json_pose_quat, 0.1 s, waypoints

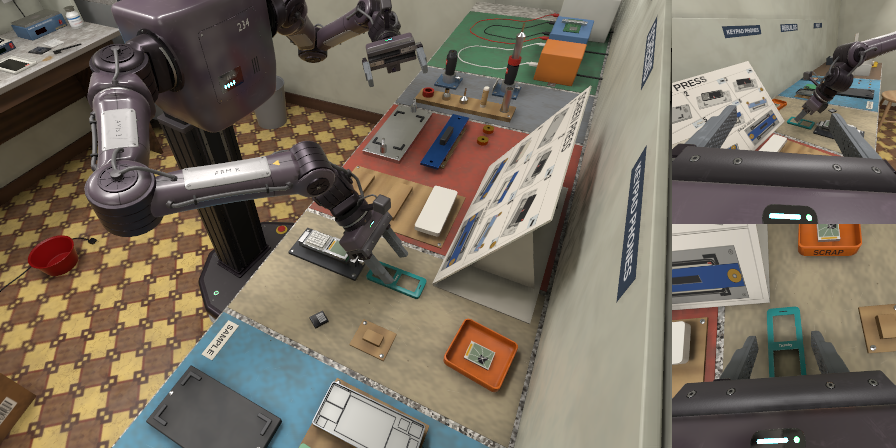R 612 -123 49, 63 7 -77, 11 -99 0, 63. L 427 196 267, 63 -78 -7, -77 -61 -18, 110. Base. Camera 844 -577 712, -43 53 -73, 81 58 -6
{"right": {"position": [0.612, -0.123, 0.049], "rotation": [0.020, -0.939, -0.053, -0.339], "gripper": 0.063}, "left": {"position": [0.427, 0.196, 0.267], "rotation": [0.236, 0.628, -0.376, 0.639], "gripper": 0.110}, "base": [0.000, 0.000, 0.000]}

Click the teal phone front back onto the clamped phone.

{"right": {"position": [0.619, -0.122, 0.038]}, "left": {"position": [0.426, 0.195, 0.268], "rotation": [0.236, 0.628, -0.376, 0.640]}}
